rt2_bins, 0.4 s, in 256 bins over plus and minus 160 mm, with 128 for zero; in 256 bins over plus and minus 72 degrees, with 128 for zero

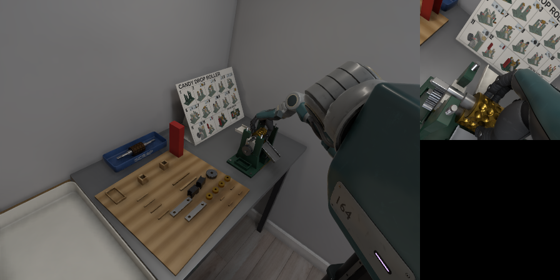R -41 -623 144, 0 0 -100, 63 -78 0, 42, tips 14 17 125, 24 74 126, 6 74 126, -10 43 56, -22 42 51. Base. Camera 351 146 703, -18 -78 -60, -98 14 11

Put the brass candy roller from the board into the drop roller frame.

0 128 128 146 128 128 128 92 128 120 128 128 137 128 128 137 128 128 127 133 128 127 130 128 128 128
